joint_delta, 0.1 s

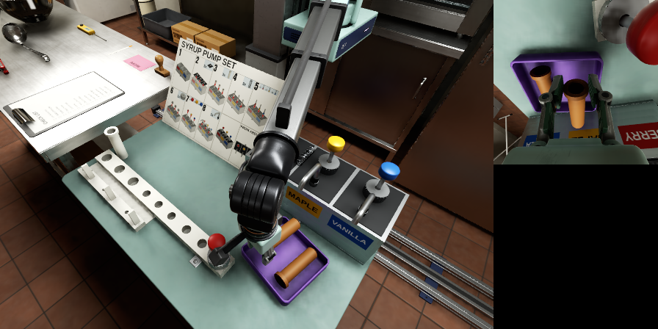R joints 70 84 223 223 3 -89 -149, 369 -825 70, 2 9 -100, -98 19 0, 37. Torso joints 705. Base. Camera 497 -1040 634, -42 52 -75, 76 65 2

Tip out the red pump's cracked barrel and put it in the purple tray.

R500498500500500502501489
